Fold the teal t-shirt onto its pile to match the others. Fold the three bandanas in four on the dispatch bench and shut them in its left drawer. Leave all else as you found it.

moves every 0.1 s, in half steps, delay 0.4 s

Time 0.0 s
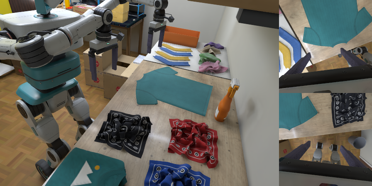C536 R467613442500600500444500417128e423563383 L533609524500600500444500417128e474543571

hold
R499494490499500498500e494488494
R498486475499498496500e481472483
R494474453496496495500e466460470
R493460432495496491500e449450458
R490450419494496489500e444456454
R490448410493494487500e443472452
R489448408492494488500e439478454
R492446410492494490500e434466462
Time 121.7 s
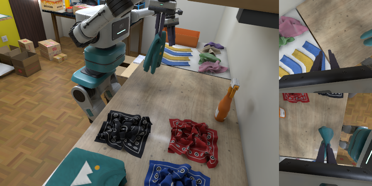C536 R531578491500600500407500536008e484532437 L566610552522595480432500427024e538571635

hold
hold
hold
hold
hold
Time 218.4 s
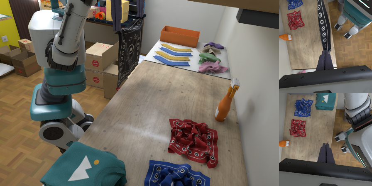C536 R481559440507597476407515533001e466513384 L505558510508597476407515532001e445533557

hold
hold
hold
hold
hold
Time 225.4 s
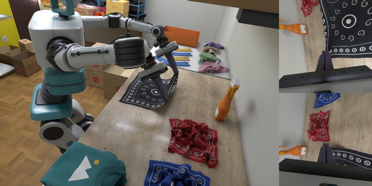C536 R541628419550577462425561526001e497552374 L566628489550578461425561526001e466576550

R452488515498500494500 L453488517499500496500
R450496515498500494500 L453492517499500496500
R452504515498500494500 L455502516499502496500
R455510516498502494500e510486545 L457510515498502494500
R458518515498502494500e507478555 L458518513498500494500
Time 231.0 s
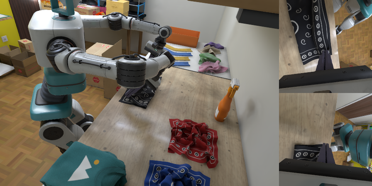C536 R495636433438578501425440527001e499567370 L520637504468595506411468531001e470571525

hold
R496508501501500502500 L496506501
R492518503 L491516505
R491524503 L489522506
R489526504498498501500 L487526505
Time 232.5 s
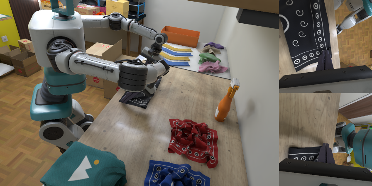C536 R490647435437578500425439526001e500571371 L516647506468595506411468531001e470574533

hold
hold
hold
hold
hold
hold
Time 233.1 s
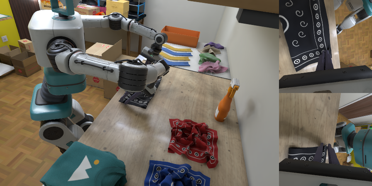C536 R490647435437578500425439526019e500571371 L516647506468595506411468531005e470573533

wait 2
R506480500499500496500 L504484501499500498500
R516458498497500492500 L506466500498500494500
R524446502495500485500e494462500 L507450502495500491500
R530444506494500477500e493454505 L507446502492500488500
R531448510490500472500 L506448504490500482500
R532454512489500470500 L503452503488500479500e474454564
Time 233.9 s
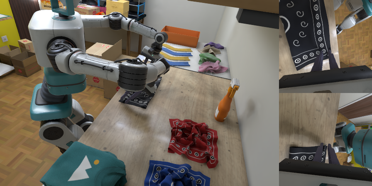C536 R492644435439579500424441527019e500571371 L516645506469595506410469531020e470573533

R532456514489500470500 L504454505488498477500
R532458512490500472500 L504456505488498479500
R527466510491500475500 L503464503490500482500
R519474506493500481500 L503472501491500486500
R510486503496500489500 L500486500
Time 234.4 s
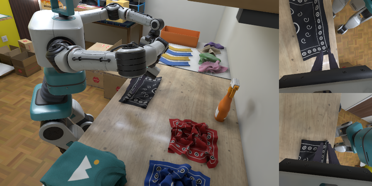C536 R500630437459591494412463531019e499559372 L518631507484599498407486533020e465562546

L500496500
L500500500
hold
R501500502501500502520 L500500500500500500512
R505500507500496500500 L500502500498496501500
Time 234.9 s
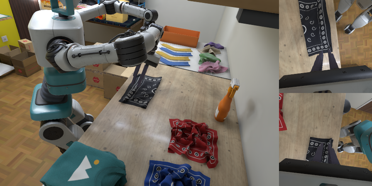C536 R505623439476596488407481532019e498552376 L518624507497599490406500533020e459557557

R508502512501490497500 L500502500497492499500
R512502517503486497500 L501502502496486499500
R517504524505482496500 L500502500494482500500
R521504531507478495500 L500506500494476500500e490498514
R525504536507472495500 L500506500492472501500
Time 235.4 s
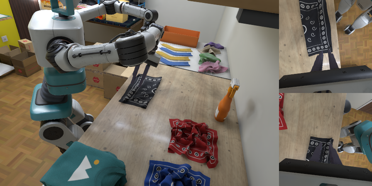C536 R506623440476596487407481530039e498552377 L518624507497599490405500531030e459557557

R528504539508468493500 L500504500491470499500
R530506543510468492500 L503506501489468500500
R531504546510466492500 L503506501489466500500
R532504548510466492500e509498533 L501506502489464500500
R531506546510466492500e507496532 L501506502489464500500
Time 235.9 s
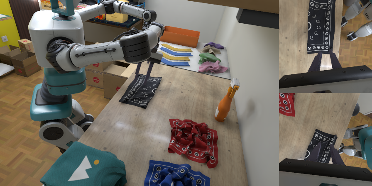C536 R512624449483598489401484505039e502552385 L518625507501598482400502507032e456558562

R530506544510466492500e508504529 L501506502489466500500
R532506544510466492500 L503506501491466499500
R532504548510464492500 L503506501491466499500e481494519
R530506549508464493500 L503506501489464500500
R528508550509466495500 L503508501491464499500
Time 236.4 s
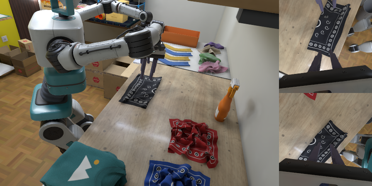C536 R520626460492599493403491476039e504552392 L519626508508596475403502477032e453559568

R527512552509466501500 L503512501492464496500
R527514552508464504500 L501514502494464496500
R525518553506464504500 L501516502497466497500
R525518553506466504500 L501518502497466497500e492482501
R525518553506464506500 L501518502497464497500e492482501
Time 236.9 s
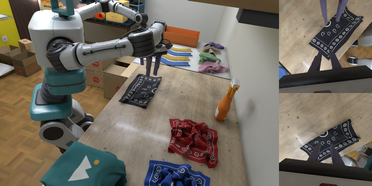C536 R528627473498600500417498445039e506556401 L519629508519594471416500446032e448558573

R526516555506464506500 L501516502496462495500e495484498
R524518555506464504500 L499518503496462495500
R525518553506464504500 L499518503497464497500
R523520547506468504500 L499520503497468497500
R518524540505472502500 L501522502497472497500
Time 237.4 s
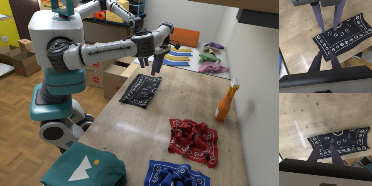C536 R535632488491600504440498420039e508563416 L520633508531592476439500421032e445555575

R515534531503482501500 L501530502499482498500
R512538521 L500536500500490500500
R508536516 L498538501e511510494
R506528511 L498530501
R503518503 L499516498
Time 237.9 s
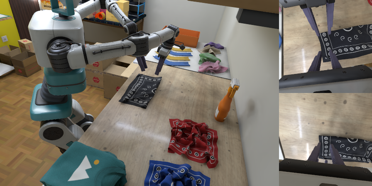C536 R540638501485599505466499406039e505571436 L520639509541590484465500406032e445553573

R503506501
L500500500
hold
hold
hold
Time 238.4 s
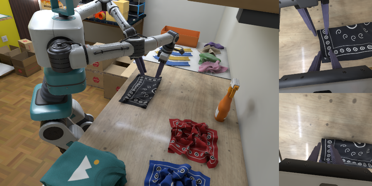C536 R541646504485599504467499406039e501576445 L519646509541590486467500406032e448555572

R500510500 L500506500
R498526501 L502516499
R498532501 L502520499
R498522501 L502514499
R498510501 L502506499
R496508501 L502504499
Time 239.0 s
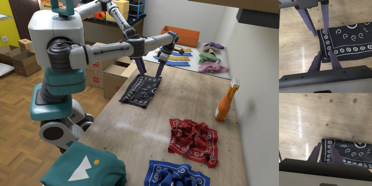C536 R541647504485599505467499406039e501577445 L519647509541590486467500406032e448556572

R496510501
R496512501 L501504502
L501506502
hold
hold
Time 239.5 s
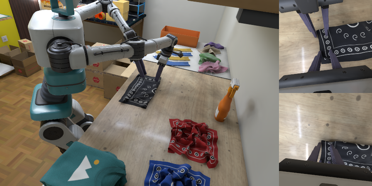C536 R541651504486599505467500406039e501579445 L520650509541590486467500406032e449558571

L502506499
hold
hold
L501506502
R498510501501500502491 L501508502500500500491
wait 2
L501508502501500502491
R496512501 L501508502
R498512501501500502491 L501508502501500502492
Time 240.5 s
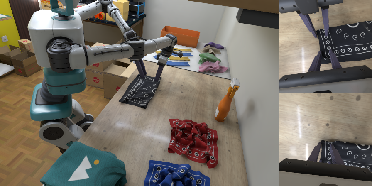C536 R541651504486599505467500406039e501579445 L520650509541590485467500406032e449558572

hold
R500510500500500500491 L501510502500500500495
R498512501
R500512500501500502494 L501510502501500502497
hold
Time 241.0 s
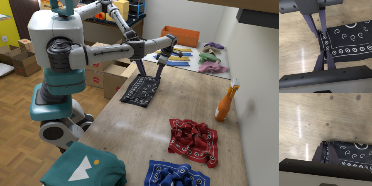C536 R541651504486599505467500406022e502579444 L520650509541590485467499406011e449558572

R500510500501500502497
hold
R501510497498500501497
hold
hold
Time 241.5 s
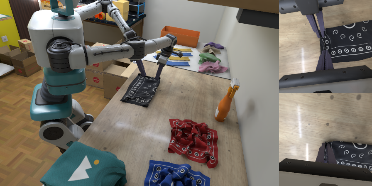C536 R541651504486599505467500406008e502579444 L520650509541590485467499406002e449558572

R501512497
hold
hold
hold
R499496496 L499494503
R498482494 L501480502503498501500
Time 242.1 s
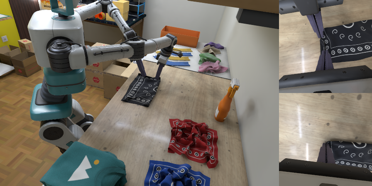C536 R541651504486599505467500406003e502579444 L520650509541590485467499406002e449558572

R499482496 L502478499
R497490499
hold
hold
hold
hold
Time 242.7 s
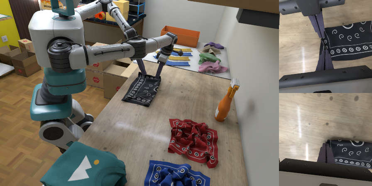C536 R540648504486599504467499406002e502577443 L520647509541590486468500405002e449556571

R500498500 L501488508500500500538
R499496498 L501474515498502501500
R499494498 L504468518492504503500
R497492499501500502500 L505472521487504505500
R497490499 L505484521480506509500
